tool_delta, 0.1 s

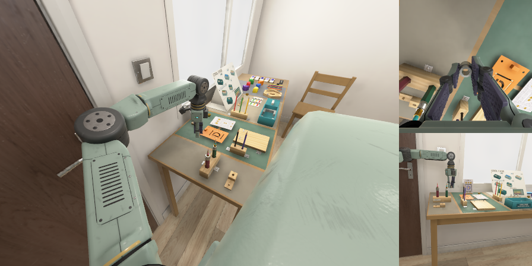R -8 445 548, 0 100 1, 10 -1 99, 21. Base. Camera 552, 0 63 77, 100 0 0

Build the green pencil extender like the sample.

R471470471501500491479 B500500500
